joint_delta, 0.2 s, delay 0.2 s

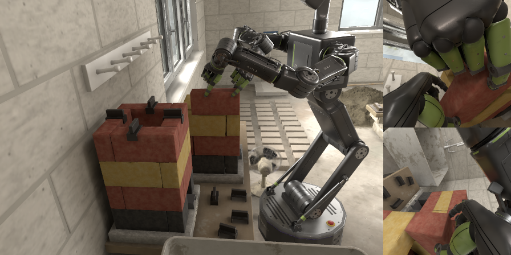R joints 103 -9 -89 80 54 -67 19, 516 206 427, 60 -21 -78, 38 93 4, 38, tips 16 11 125, 15 84 126, 6 44 63, -10 43 56, -22 42 51. L joints 84 31 -52 60 102 -89 -92, 616 168 431, 47 -16 -87, 37 93 3, 39, tips 17 -10 125, 17 -83 126, 6 -45 63, -10 -43 56, -22 -42 51. Torso joints 464. Base. Camera 888 1245 813, -16 -88 -44, -98 21 -7

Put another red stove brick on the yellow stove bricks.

R498500499497500502497506t499495500i499503500m500499510r500497509l501497508 L504496499493498497498505t498504500i498496500m500501510r500502508l501503506 B500500500
